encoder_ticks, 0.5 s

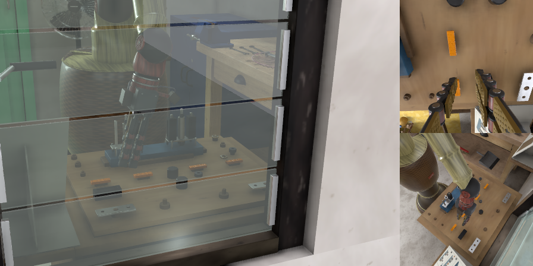R joints 10 27 33 82 -24 39 103, 623 -172 95, -3 -26 -97, 100 -7 -1, 31. Torso joints 257. Base. Camera 1772 -566 596, -83 43 -34, 45 89 2
2157,2351,2424,2981,1777,2497,3221,31,257,0,0,2048

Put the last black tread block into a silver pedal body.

2110,2439,2445,2871,1511,2594,3458,31,257,0,0,2048
